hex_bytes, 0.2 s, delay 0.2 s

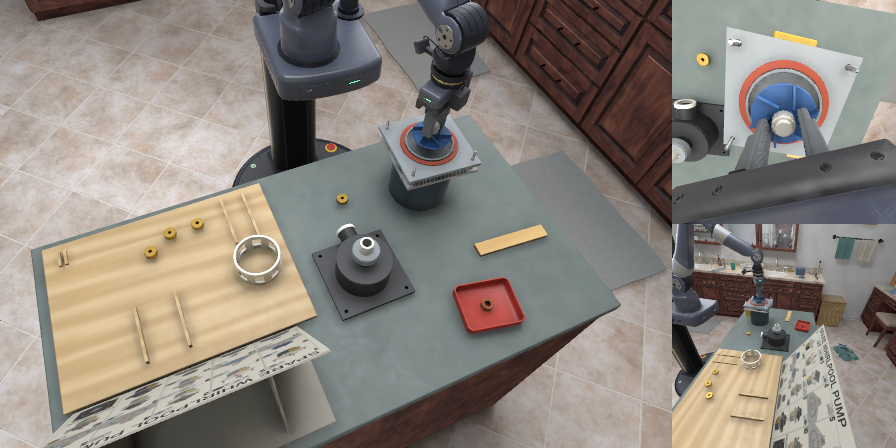R 224 723 722, 0 100 0, 67 0 74, 34. Base. Camera 1782, 3 83 55, 100 -3 0

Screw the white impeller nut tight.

8018037FB7FD7FA266B17800800800
